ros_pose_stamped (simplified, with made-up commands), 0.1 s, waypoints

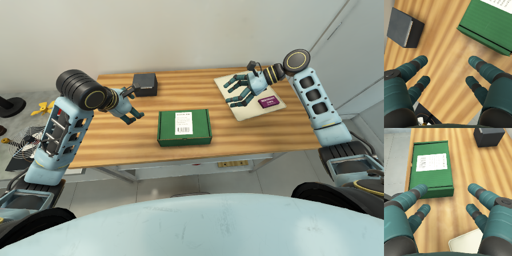R 493 -194 196, 8 76 -64, 99 -11 0, 59, tips 18 -38 131, 19 37 131, -19 38 131, -19 -38 131. L 463 187 197, 46 -10 -88, -82 -43 -38, 60, tips 19 38 131, 19 -38 131, -19 -38 131, -19 38 131. Base. Head -5 60. Camera 119 -7 617, 49 -4 -87, -9 -100 0
right_pose: {position: {x: 0.4933, y: -0.1935, z: 0.1964}, orientation: {x: -0.675, y: -0.604, z: -0.315, w: 0.283}}
right_gripper: {position: 0.0592}
right_thumb: {thumb_x: 0.0185, thumb_y: -0.0379, thumb_z: 0.1311}
right_index: {index_x: 0.0186, index_y: 0.0374, index_z: 0.1312}
right_middle: {middle_x: -0.0186, middle_y: 0.0383, middle_z: 0.1312}
right_ring: {ring_x: -0.0186, ring_y: -0.0377, ring_z: 0.1310}
left_pose: {position: {x: 0.4629, y: 0.1869, z: 0.1973}, orientation: {x: -0.814, y: 0.528, z: -0.228, w: 0.086}}
left_gripper: {position: 0.0596}
left_thumb: {thumb_x: 0.0186, thumb_y: 0.0379, thumb_z: 0.1311}
left_index: {index_x: 0.0186, index_y: -0.0380, index_z: 0.1310}
left_middle: {middle_x: -0.0186, middle_y: -0.0379, middle_z: 0.1311}
left_ring: {ring_x: -0.0186, ring_y: 0.0379, ring_z: 0.1312}
base: {forward: 0.0000, left: 0.0000, turn_left: 0.000}
head: {pan: -0.091, tilt: 1.053}

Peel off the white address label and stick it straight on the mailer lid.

finished: true
